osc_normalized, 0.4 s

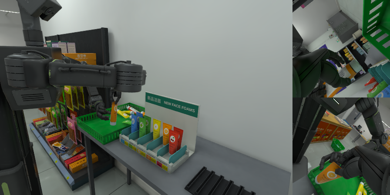R 372 56 257, -16 9 -98, -74 65 17, 1, tips 13 31 105, 21 45 105, 5 45 105, -8 34 50, -18 33 45. L 346 77 167, 74 -65 -17, 66 75 0, 40, tips 13 -13 105, 20 -65 106, 5 -66 106, -8 -35 47, -18 -35 43. Base. Camera 253 -796 535, 32 90 -28, 94 -33 1

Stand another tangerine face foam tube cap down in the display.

[0.040, -0.115, 0.012, -0.018, -0.002, -0.235, 1.00, 0.000, 0.000, 0.000, 0.000, 0.000, 0.000, 0.000, 0.000, 0.000, 0.000, 0.005, -0.006, -0.002, 0.004, -0.006, -0.006, 0.153, -0.022, -0.148, 0.198, 0.248, -0.09, 0.000, 0.000, 0.000, 0.000, 0.000, 0.000, 0.000, 0.000, 0.000, 0.001, 0.004, 0.036, 0.002, 0.010, 0.021, 0.000, 0.000, 0.000]
